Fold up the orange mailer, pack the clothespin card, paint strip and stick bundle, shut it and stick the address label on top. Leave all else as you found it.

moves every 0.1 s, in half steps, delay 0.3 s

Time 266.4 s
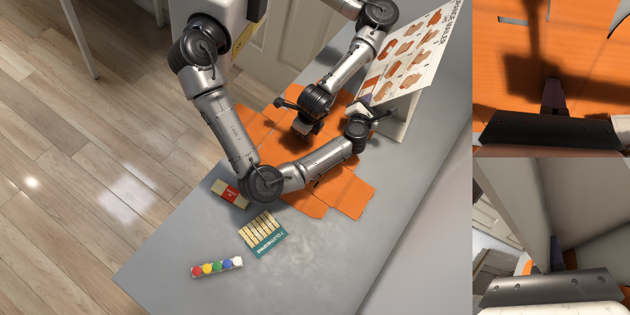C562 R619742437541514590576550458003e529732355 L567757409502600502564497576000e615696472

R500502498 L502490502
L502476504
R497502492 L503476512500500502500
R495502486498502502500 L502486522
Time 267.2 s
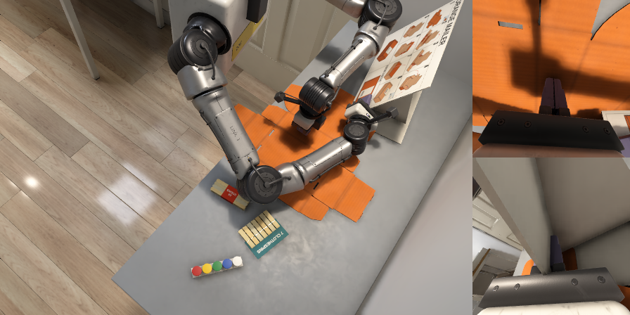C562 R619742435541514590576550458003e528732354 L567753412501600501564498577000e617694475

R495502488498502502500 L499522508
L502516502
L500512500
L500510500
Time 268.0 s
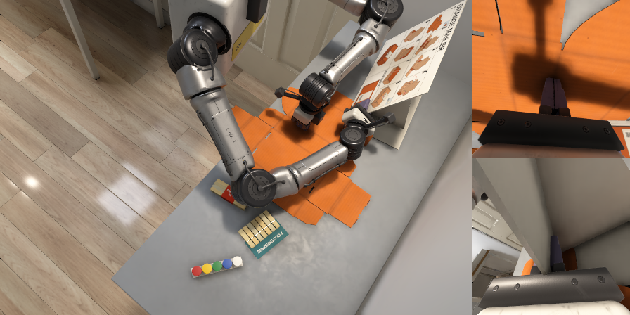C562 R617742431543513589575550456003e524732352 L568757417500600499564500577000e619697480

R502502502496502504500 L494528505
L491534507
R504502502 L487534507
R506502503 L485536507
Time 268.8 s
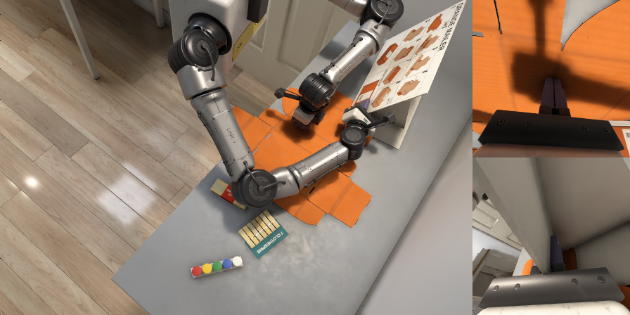C562 R617742431542513590575550457003e524732352 L568757417501600499564500577000e619698480

hold
R496502504
hold
L496502500
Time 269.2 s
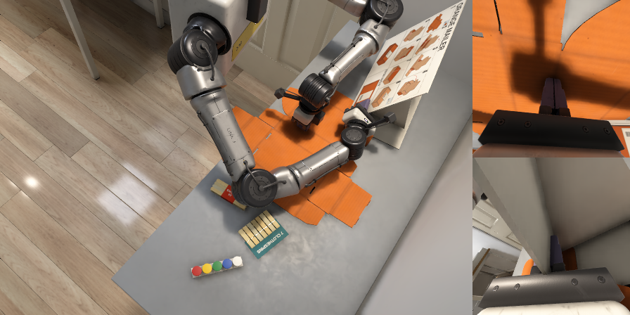C562 R617742431543514589575550456003e525732352 L568757418501600500564499577000e619697480

L496500500500500502500
L496494500
L496490500500502502500
L488492497500502502500
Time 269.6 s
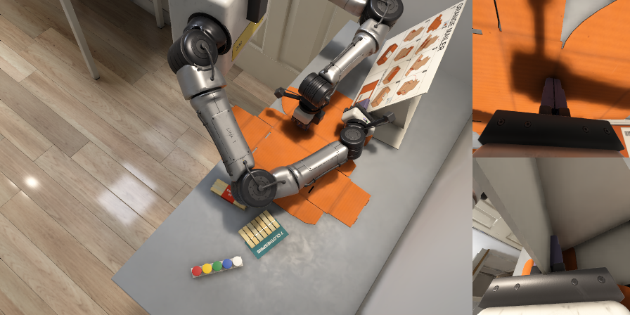C562 R616742432543514589575550456003e524732352 L568757418501600500564500577000e619697480

L480500496
L476504496
L480504496
L490506497
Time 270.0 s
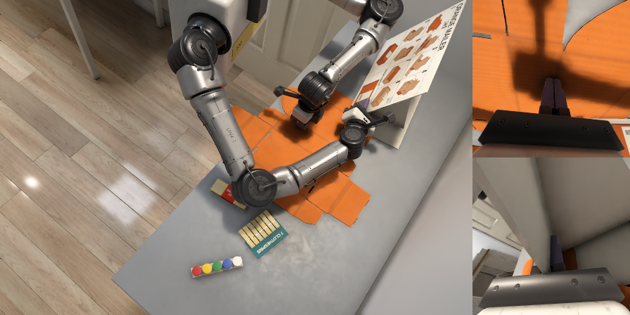C562 R616742432543514589575550456003e525732352 L566756417500600500565500576000e619697479

L498508500
L500510500
L500510500
L500512500
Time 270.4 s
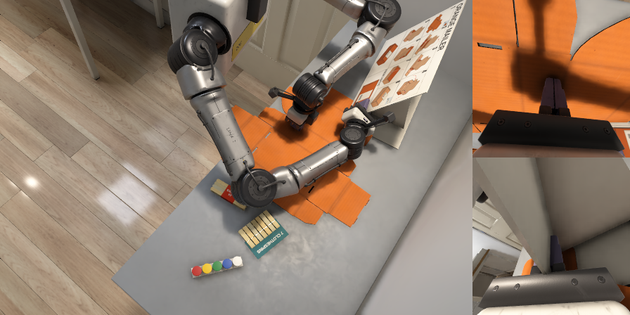C562 R616742432543514589575550456003e525732352 L563757417500600500565500576000e617698477

L500516502
L498518502
L498522504
L496524504
L494528505
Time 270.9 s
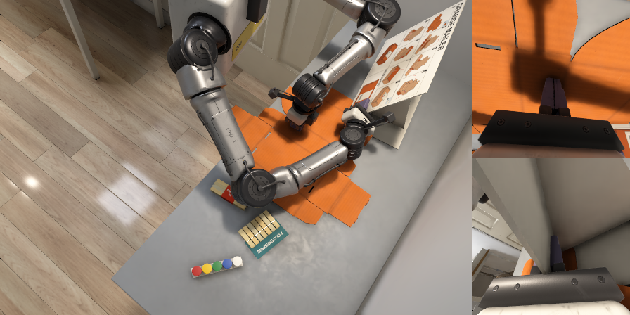C562 R616742432543514589575550457003e524732352 L563757417500600499564501576000e617699477

L494530505
L491532507
hold
hold
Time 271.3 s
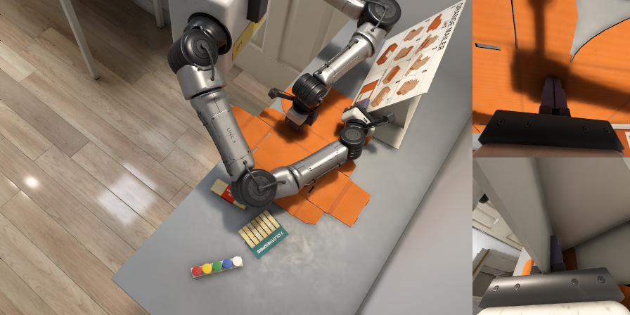C562 R616742432543513589575550457003e524732352 L563757417500600499564501576000e617699477

L491534507
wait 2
R502502502
R504502502498500502500 L489534507
hold
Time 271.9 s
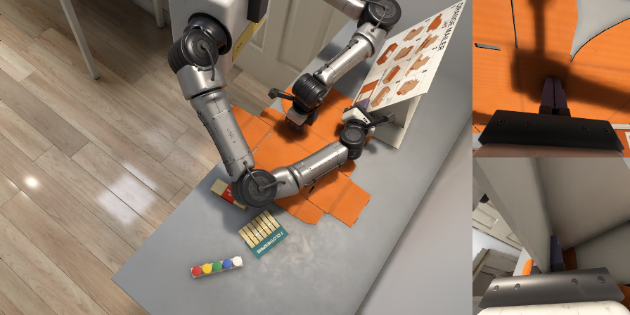C562 R616742432542514590575550457003e524732352 L563757417500600499564501577000e617699477

R506502503 L487534507
R508502503
L485534507
R498500502 L498502504500500500500
hold
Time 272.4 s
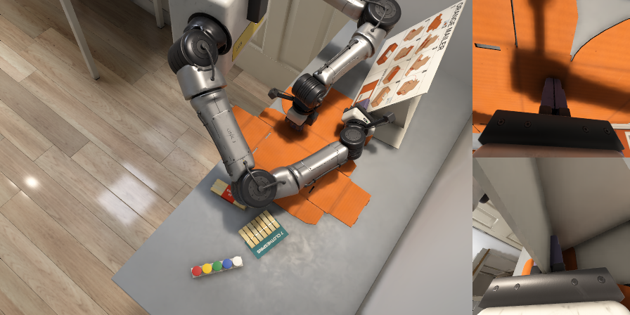C562 R616742432542514590575550457003e524732352 L563757417501600499564500577000e617699477

hold
L498502500
hold
L498504500
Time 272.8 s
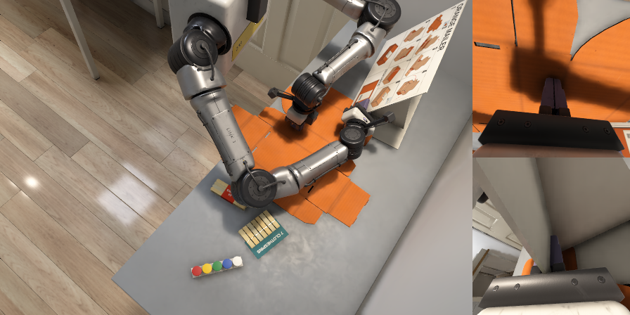C562 R616742432543514589575550456003e524732352 L563757417501600499564500577000e617699477

L498506500
L496510502
L496514502
L494516501
L494520503
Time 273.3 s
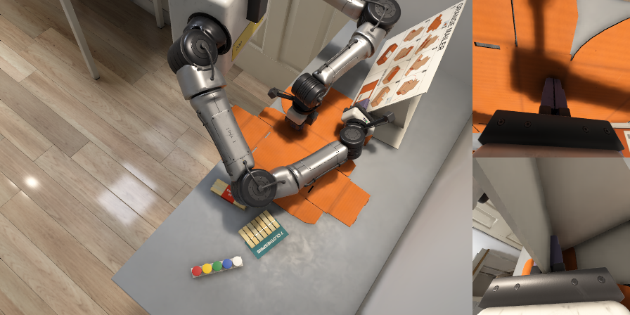C562 R616742432543514589575550456003e524732352 L563757417501600499564500577000e617699477

L494522503
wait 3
L492522503
R502502502
hold
hold
R504502504 L490524503
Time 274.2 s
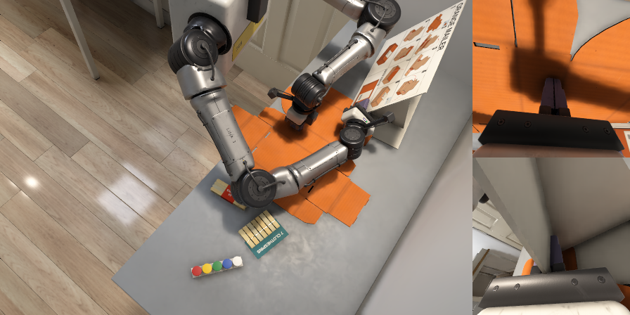C562 R616742432543514589575550456003e524732352 L563757417501600499564500577000e617699477

hold
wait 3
R506502505 L488524503
hold
hold
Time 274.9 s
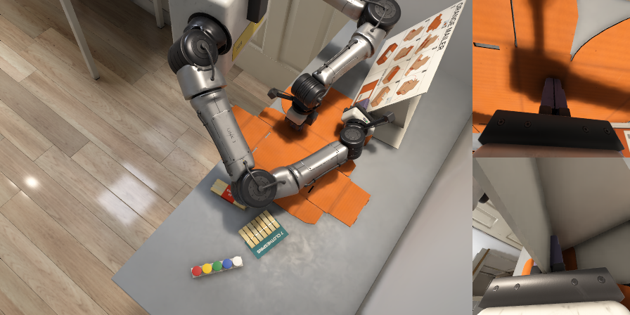C562 R616742432542514589575550457003e524732352 L563757417502600499564500577000e617699477

R508502505
hold
hold
R498500502 L498500502500500500500
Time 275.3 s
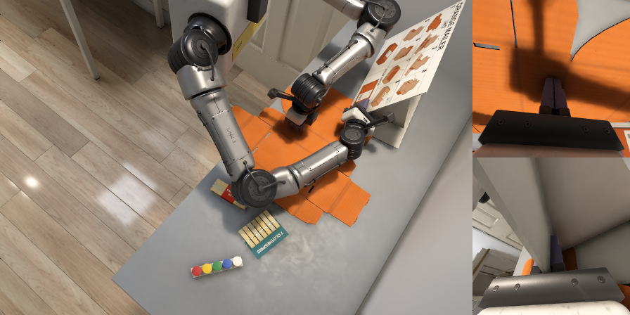C562 R616742432542514590575550457003e524732352 L563757417502600499564499577000e617699477

hold
hold
L500502500
hold
